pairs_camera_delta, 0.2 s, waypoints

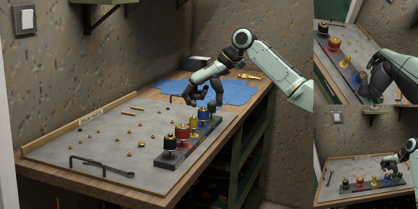R 155 10 1308, -1 95 31, -99 -5 11, 23, tips 22 27 129, 22 85 131, 8 52 89, -13 48 79. Base. Camera 514, 1 -95 -31

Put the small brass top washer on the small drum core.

position x=-20 y=-7 z=-13 rotation rx=+0.0 ry=+0.1 rz=+0.0 grip=-4 thumb thumb_x=+0 thumb_y=+4 thumb_z=-1 index index_x=+1 index_y=-5 index_z=-2 middle middle_x=+0 middle_y=+0 middle_z=+0 ring ring_x=+0 ring_y=+0 ring_z=-1 | base forward=+0 left=+0 turn_left=+0.0
